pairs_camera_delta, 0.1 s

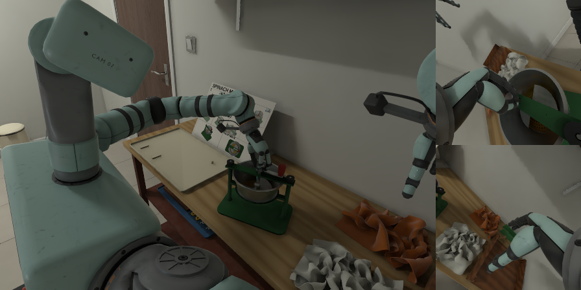R 309 51 383, -1 87 49, 76 -32 56, 81, tips 13 -10 103, 18 89 104, 3 89 105. L 127 68 775, 11 86 50, -54 -37 76, 11, tips 12 -24 104, 20 -42 104, 4 -52 105. Base. Camera 629, 0 -87 -50

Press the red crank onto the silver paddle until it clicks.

R: position x=-1 y=+0 z=-1 rotation rx=+0.0 ry=+0.0 rz=-0.1 | L: position x=+0 y=-3 z=-3 rotation rx=+0.0 ry=+0.1 rz=-0.1 grip=-11 thumb thumb_x=+2 thumb_y=-21 thumb_z=-7 index index_x=-3 index_y=+5 index_z=-2 middle middle_x=+0 middle_y=+13 middle_z=-6 | base forward=+0 left=+0 turn_left=+0.0
